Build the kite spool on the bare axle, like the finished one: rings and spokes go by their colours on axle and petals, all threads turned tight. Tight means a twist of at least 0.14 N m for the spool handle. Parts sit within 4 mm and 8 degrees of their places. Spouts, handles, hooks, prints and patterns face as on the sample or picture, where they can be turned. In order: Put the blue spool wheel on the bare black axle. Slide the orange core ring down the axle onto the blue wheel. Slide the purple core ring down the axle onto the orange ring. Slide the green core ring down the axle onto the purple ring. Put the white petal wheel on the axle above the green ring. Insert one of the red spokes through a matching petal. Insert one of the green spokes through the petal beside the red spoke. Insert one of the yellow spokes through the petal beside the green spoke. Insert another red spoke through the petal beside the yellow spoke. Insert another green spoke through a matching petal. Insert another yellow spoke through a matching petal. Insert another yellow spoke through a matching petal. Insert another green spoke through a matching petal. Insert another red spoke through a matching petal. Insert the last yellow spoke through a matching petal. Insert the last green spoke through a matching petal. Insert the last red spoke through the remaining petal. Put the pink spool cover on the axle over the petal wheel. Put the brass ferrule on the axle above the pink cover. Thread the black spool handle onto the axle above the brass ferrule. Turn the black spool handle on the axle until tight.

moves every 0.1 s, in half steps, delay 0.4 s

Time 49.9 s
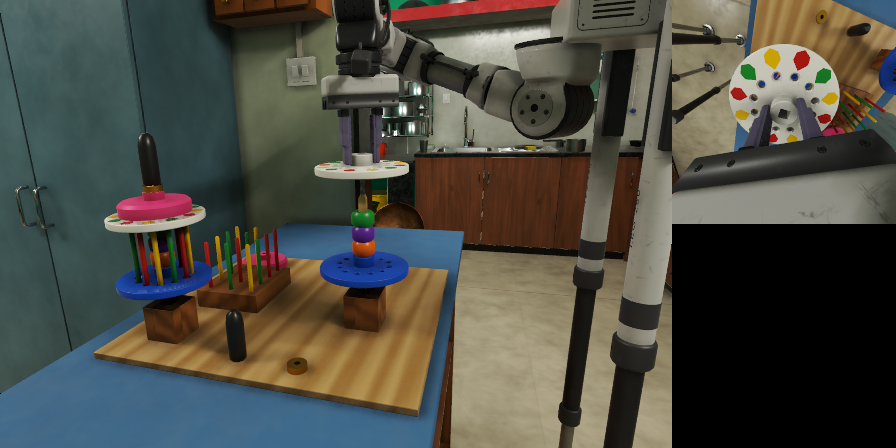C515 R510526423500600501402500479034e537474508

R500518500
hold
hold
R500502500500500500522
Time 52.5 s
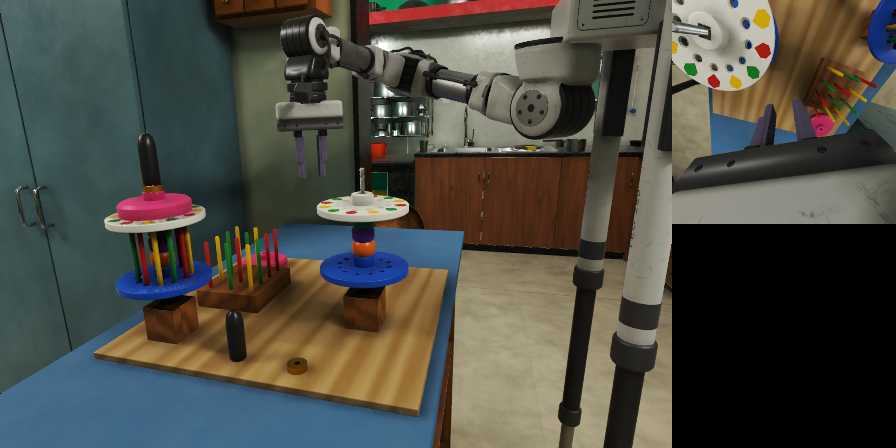C515 R486533448501600501402501480024e544484517

R452560550
R465556537
R479546519
R492530508
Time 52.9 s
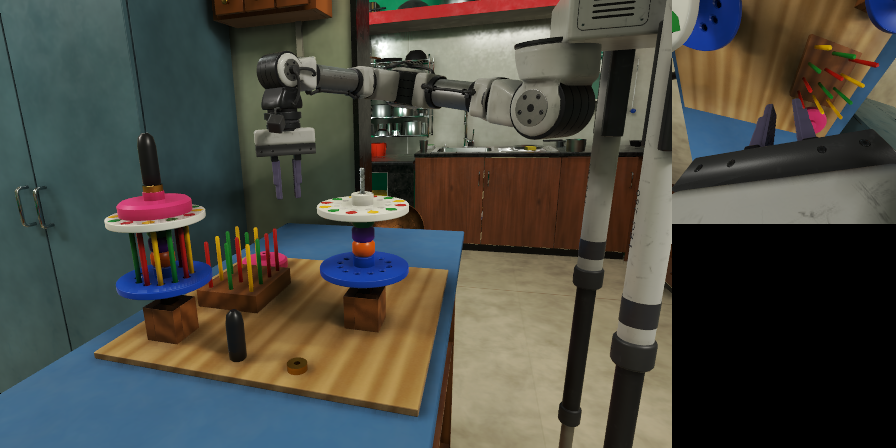C515 R471547464501600501402501480024e543491518

R498512502
hold
hold
hold
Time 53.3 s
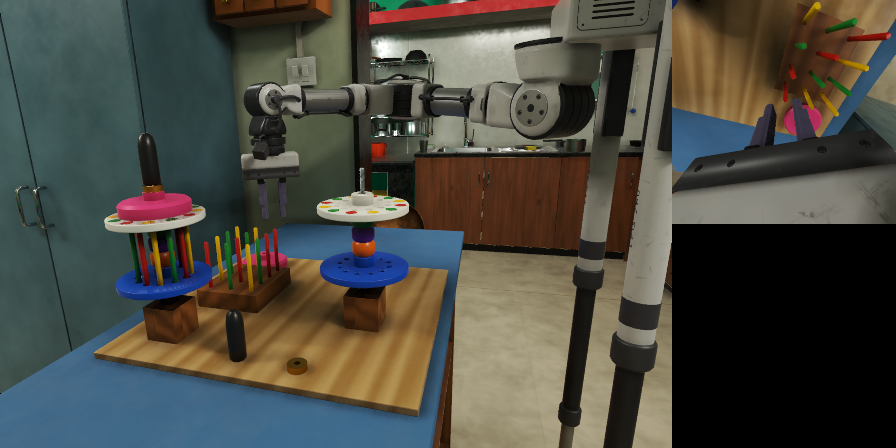C515 R466556469501600501402501479024e542497518

R500514498
R500526498
R500530498
R500524500500500500476
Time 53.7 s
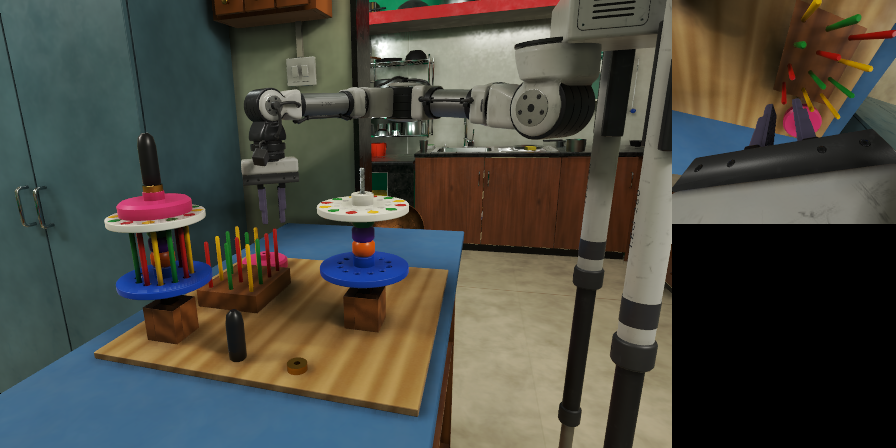C515 R466557469500600501402501480024e542497518

R500516500
hold
R500502500
hold
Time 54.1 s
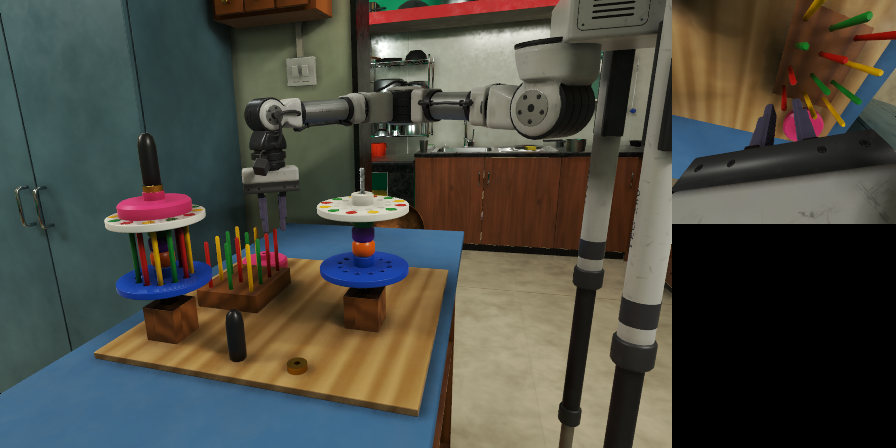C515 R466563469501600501402501479024e542499518

hold
hold
hold
hold
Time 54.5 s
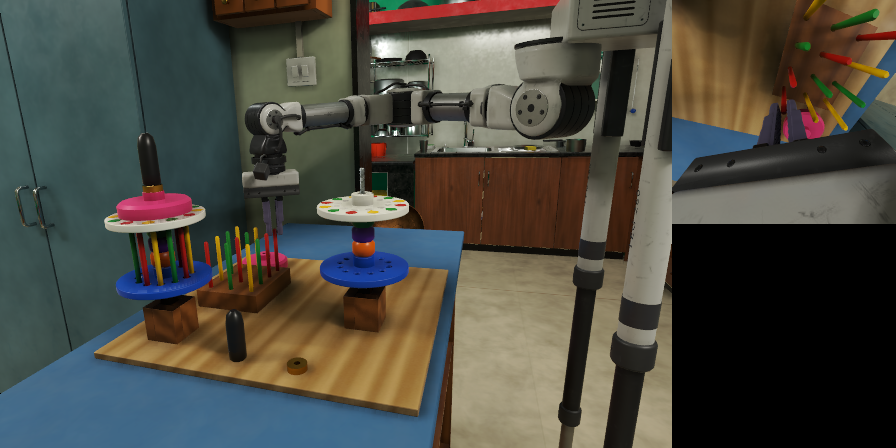C515 R466563469501600501402501479007e542500518

R500480500
R500456500
R500426500
R502406498
R516400489
R531404477
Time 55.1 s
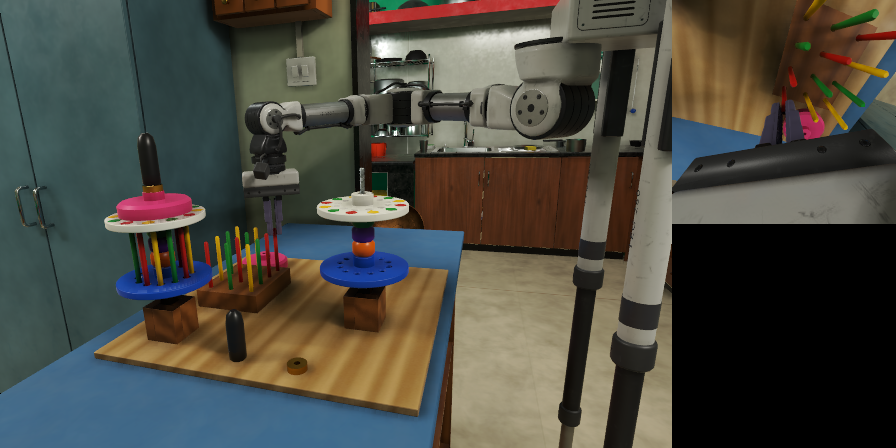C515 R466559469501600501402501479007e542497518

R545412466
R556420456
R562424452
R564426452
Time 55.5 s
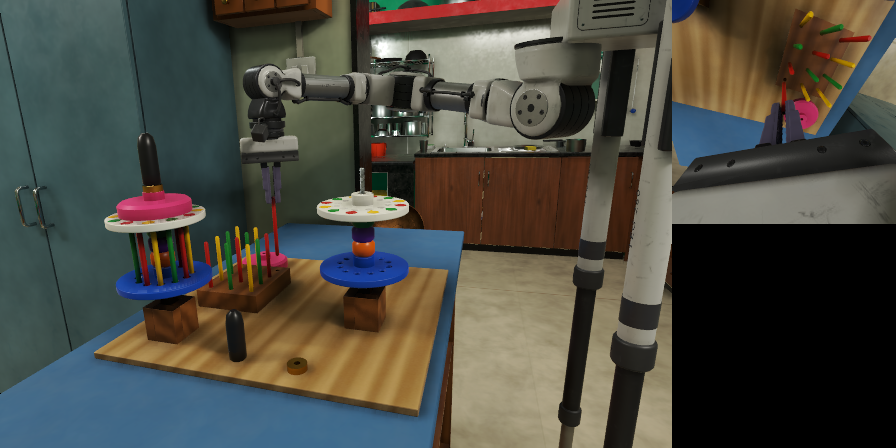C515 R469541467500600501402500480007e543487518

R564426452
R564426450
R566430448
R570436446
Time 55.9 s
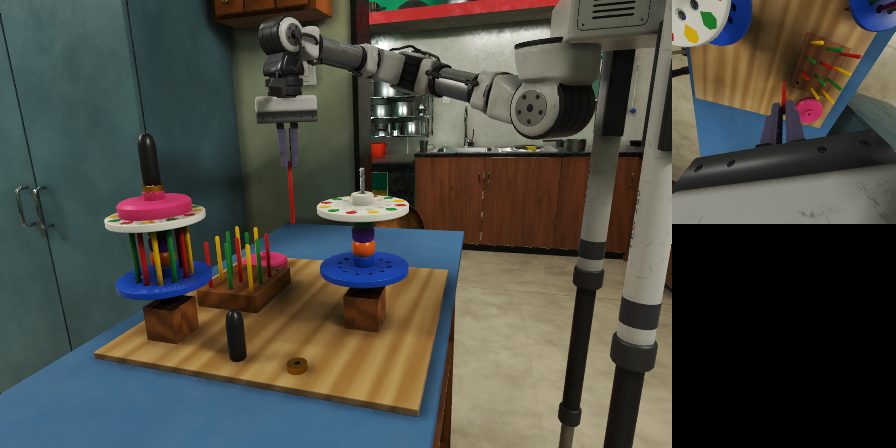C515 R480523458500600501402500480007e547477517

R576452443
R578470441
R568490446
R553508458
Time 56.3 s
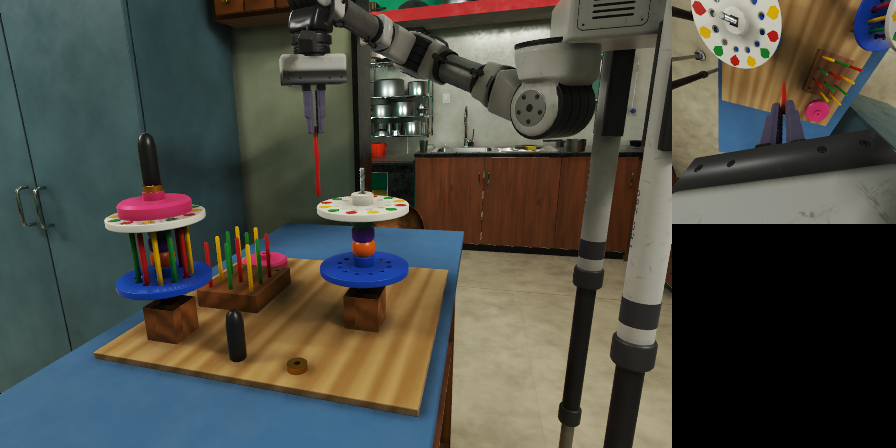C515 R494508447500600501402500480007e550468515

R533526475
R514534488
R504524496
hold
